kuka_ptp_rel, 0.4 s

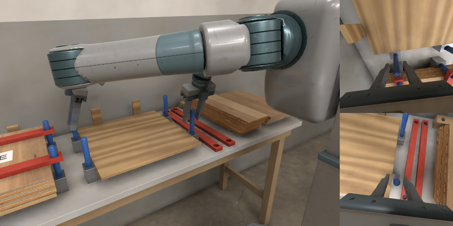R joints 84 -9 -99 111 -115 94 -58, 422 165 121, 31 0 -95, 0 -100 0, 50. L joints 79 61 -87 80 -112 89 -69, 635 602 121, 0 32 -95, -100 0 0, 50. Torso joints 682. Base. Camera -303 685 524, 80 -46 -39, -51 -86 -2

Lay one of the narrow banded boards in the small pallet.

R: PTP_REL {A1 4.43, A2 0.46, A3 5.25, A4 1.48, A5 5.70, A6 2.59, A7 -0.51}
R: GRIP(90.4)
L: PTP_REL {A1 4.29, A2 0.78, A3 1.48, A4 1.95, A5 1.31, A6 5.74, A7 -0.28}
L: GRIP(90.4)
